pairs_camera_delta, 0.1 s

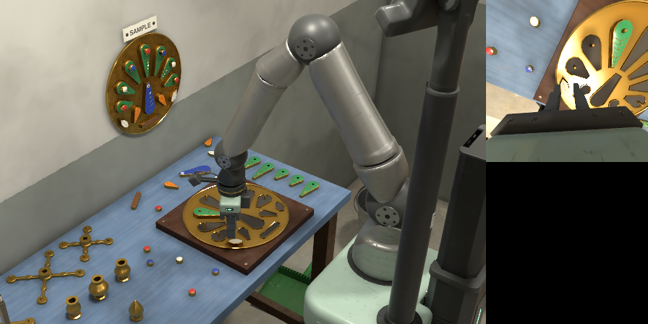R -28 165 1662, 0 82 57, 6 -57 82, 24. Camera 1124, 0 -83 -55

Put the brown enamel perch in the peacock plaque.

position x=-37 y=-19 z=+17 rotation rx=+1.5 ry=+10.1 rz=+7.3
